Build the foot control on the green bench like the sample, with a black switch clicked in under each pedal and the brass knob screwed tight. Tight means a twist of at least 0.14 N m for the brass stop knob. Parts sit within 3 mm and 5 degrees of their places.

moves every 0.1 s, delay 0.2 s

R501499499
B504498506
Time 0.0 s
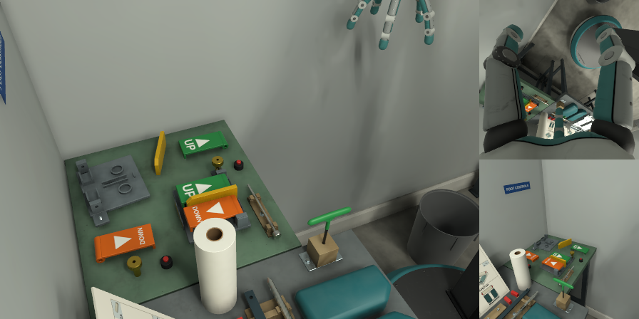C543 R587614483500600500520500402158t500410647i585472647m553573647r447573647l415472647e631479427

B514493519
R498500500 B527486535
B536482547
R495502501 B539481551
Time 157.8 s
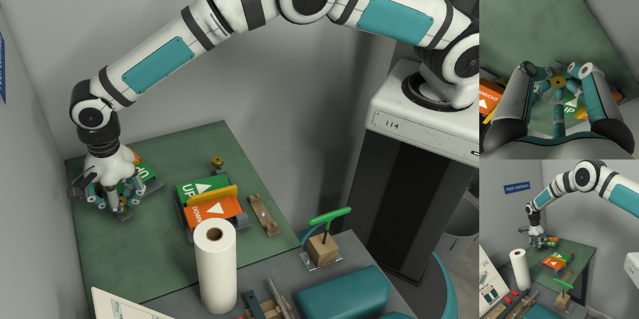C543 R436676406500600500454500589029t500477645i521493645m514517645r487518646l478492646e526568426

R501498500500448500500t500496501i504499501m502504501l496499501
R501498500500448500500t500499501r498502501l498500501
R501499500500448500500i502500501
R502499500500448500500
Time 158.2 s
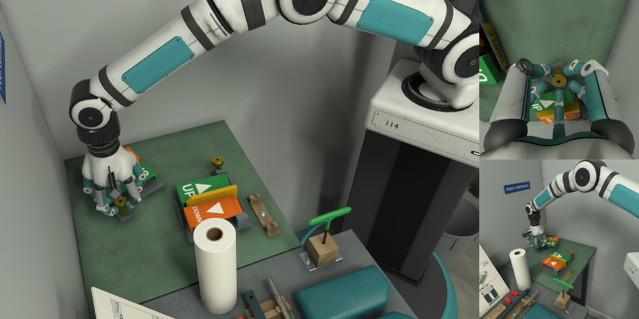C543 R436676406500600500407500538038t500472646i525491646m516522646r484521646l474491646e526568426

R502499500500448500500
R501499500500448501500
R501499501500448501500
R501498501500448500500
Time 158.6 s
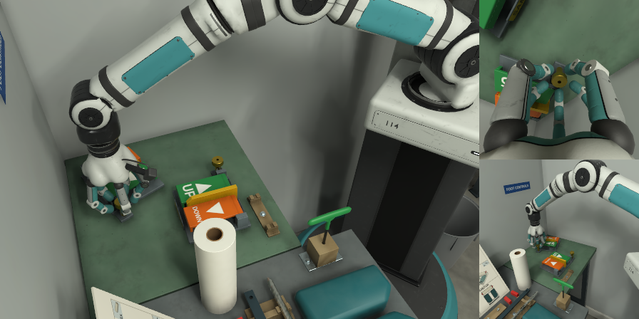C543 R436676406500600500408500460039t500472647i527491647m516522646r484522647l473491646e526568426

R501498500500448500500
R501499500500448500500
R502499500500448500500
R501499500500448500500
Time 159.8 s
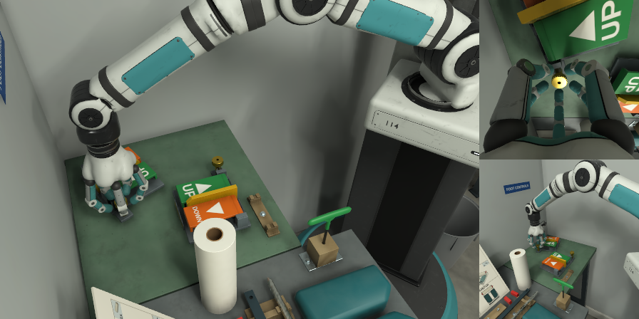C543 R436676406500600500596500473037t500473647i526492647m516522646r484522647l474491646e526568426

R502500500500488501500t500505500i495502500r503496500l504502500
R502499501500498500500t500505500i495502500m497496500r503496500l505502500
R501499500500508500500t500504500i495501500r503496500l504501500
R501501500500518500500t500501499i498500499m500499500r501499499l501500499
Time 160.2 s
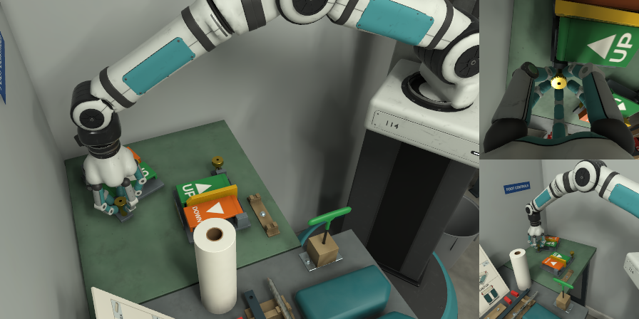C543 R436676406500600500599500488027t500479647i521494647m513518646r487518647l479493647e526568426

R501501501500532500500t500504498i495501497m497496498r504495497l505501497
R501500501500544500500t500507496i490504494m494493495r506491494l510502495
R501500501500550500500t500509495i487505492m491490492r507487492l513503493
R501500500500551500500i488505494m492490493
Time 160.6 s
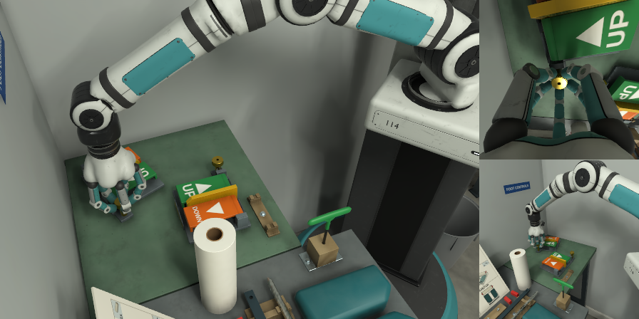C543 R436677406500600500584500446024t500481646i518494646m512516646r488517646l481494646e526568426

R501499500500550500500t500508496i488504494r507488493
R501499500500550500500
R501499500500550500500m492491494
R501499500500550501500
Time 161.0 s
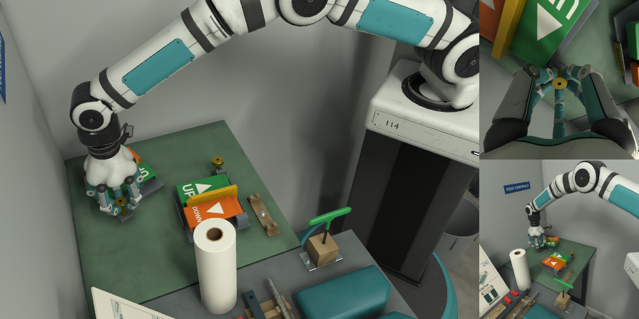C543 R436677406500600500522500402023t500481646i518494646m512516646r489517646l482494645e526569425

R501499501500551501500
R500499501500551500500
R500499501499550500500
R500499501500550500500
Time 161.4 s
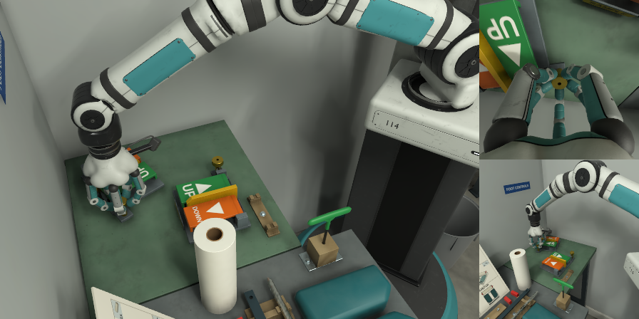C543 R437677406500600500447500415023t500481646i518494646m512516646r489517646l482494645e526569425

R500499501500550500500i488506494m491491494r506488494l511503495
R500499501500550501500
R500499501500551501500
R500499501500551500500
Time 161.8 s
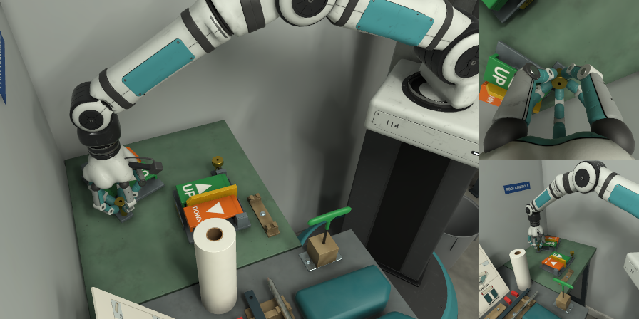C543 R437677406500600500403500475023t500481646i518494646m512516646r489516646l482494646e526568425

R500499501500550500500
R500499501500550501500
R501499501500550501500
R501499501500550500500
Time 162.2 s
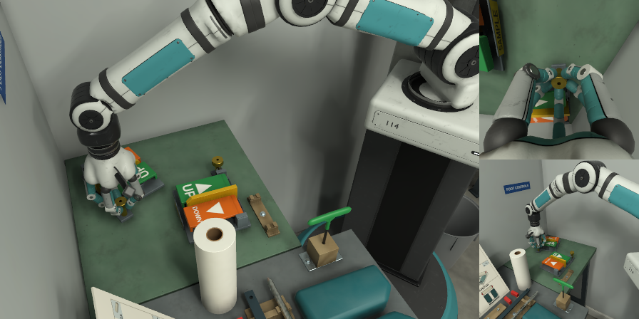C543 R436677406500600500414500550023t500481646i518494646m512516645r488516646l481494646e526568425

R500499501500548500500
R500499502500537501500
R501499502500524501500
R501499501500513500500i490509493m490494494r503487493l512501494
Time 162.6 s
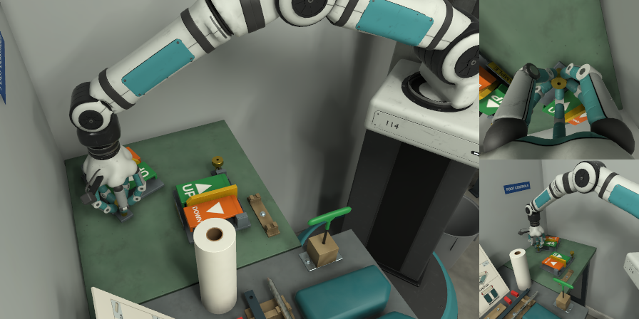C543 R436677406500600500464500593023t500481646i517492646m513514645r490517646l481495646e526568425

hold
Ri491511493m488495494r502486493l513498494
hold
R501498501500501501500t500511495i488513492m486493493r503483492l516498492
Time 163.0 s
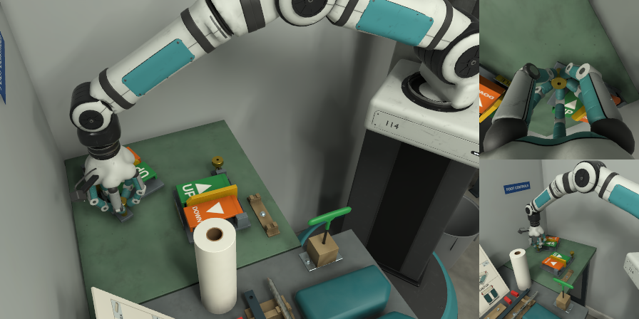C543 R436677406500600500475500597023t500481646i517492646m513514645r490517646l481496646e526569425

R501498501500507501500t500516491i480514486m482486487r508477486l523501486
R501499501500513500500t501517490i479515485m482485486r509477485l524502485
R501499502500515500500m482485486r509477485
R501498502500515500500i480515485m481486486r508476485l524501486
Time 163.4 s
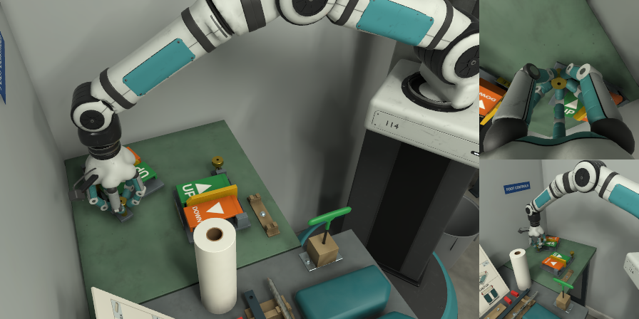C543 R436677406500600500484500599022t500481646i517493645m513514645r490517646l481496645e526568425

R501498501500516500500
R500498501500516500500t501517490i480517485m479488486r505475485l525497486
R501498501500510500500
Rt501517490i483520485m477490486r503473485l526493485
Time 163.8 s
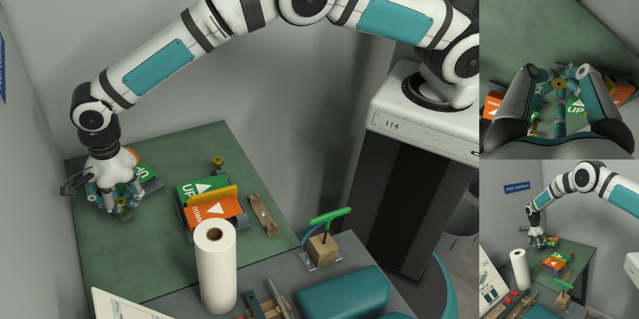C543 R436677406500600500506500600022t500482646i516491645m514512645r492518645l481498645e526569426

hold
Rt501517490i483521485r503472484l527492485
Rt501513493i485514489m484490490r505479489l521497489
R501496501t500504498i495505497m494497497r501493497l507498497
R501494501t500499500i501500500m500501500r499500500l499503500
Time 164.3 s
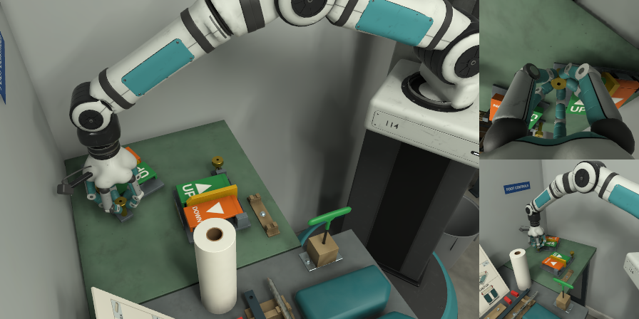C543 R436677406500600500508500600022t500482646i516491645m514512645r492518645l481495645e526569426

R501489501r499500500l499502500
R501483501m499501500r499500500
R501476501t500500499i500500499m500501499r499500499l500500499
R502473500t500496500i504500500m502504500r497502500l497498500
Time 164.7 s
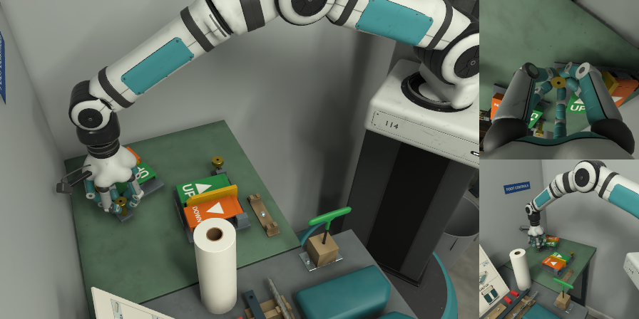C543 R436673406500600500509500600025t500480646i517490645m515513645r492519646l479497646e526567426

R502469500t500492501i509499501m503509501r493505501l493495501
R502468500t500493501i509500501m502508502r493504501l494495501
R501473500
R501482500t500498500m500503501l498498500
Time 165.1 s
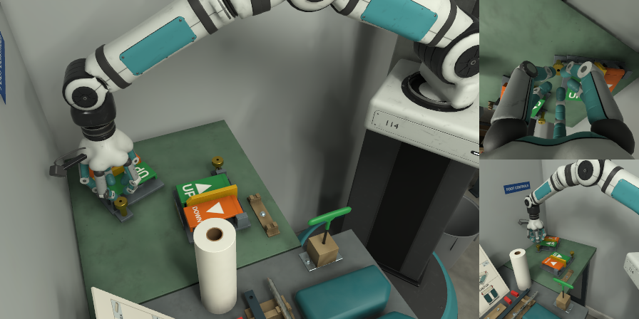C543 R436660406500600500509500600037t500473647i524490646m517520646r486522646l474493646e530561427

R501491500
Ri501501500r499500500
hold
hold
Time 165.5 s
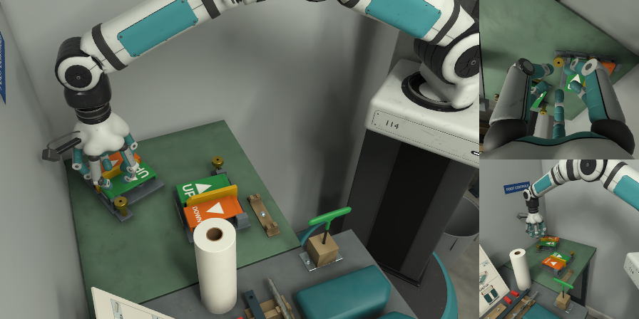C543 R436656406500600500509500600041t500471647i527490646m517523647r484523646l472492646e530559427

hold
hold
hold
hold
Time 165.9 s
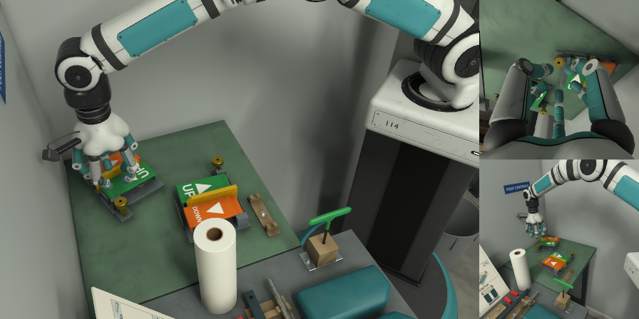C543 R436656406500600500509500600041t500471647i527491646m517523647r483523646l472492646e530559427

hold
hold
hold
hold
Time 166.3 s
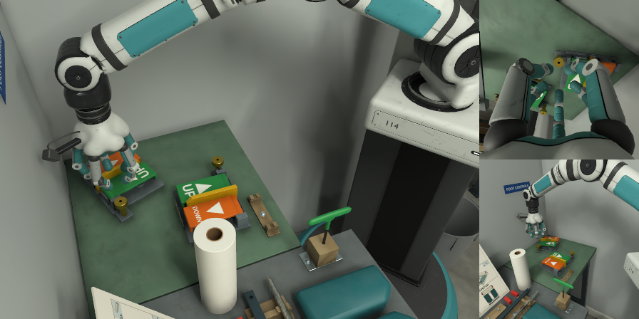C543 R436656406500600500509500600041t500471647i527491646m517523647r483523646l472492646e530559427

done
